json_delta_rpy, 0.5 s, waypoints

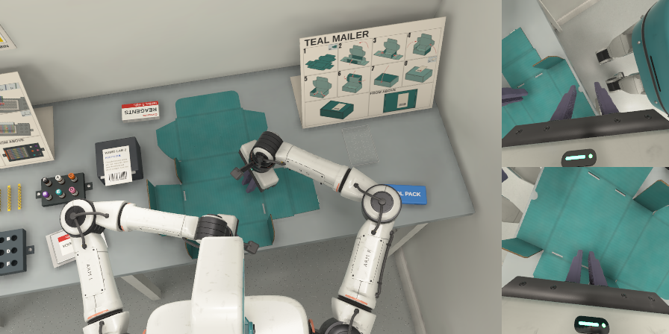R 503 -66 44, -2 20 -98, 91 42 7, 15. L 292 -20 93, 1 -18 -98, -97 22 -5, 46. Base. Camera -2 -46 1427, 38 -2 -93, -6 -100 0

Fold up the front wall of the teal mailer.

{"right": {"position": {"x": 7.3, "y": -19.5, "z": -37.9}, "rotation": {"roll": -4.0, "pitch": 2.6, "yaw": -18.3}}, "left": {"position": {"x": 3.2, "y": -106.4, "z": -42.3}, "rotation": {"roll": -2.1, "pitch": 0.8, "yaw": 19.6}}, "base": {"forward": -0.1, "left": 0.1, "turn_left": 0.0}}
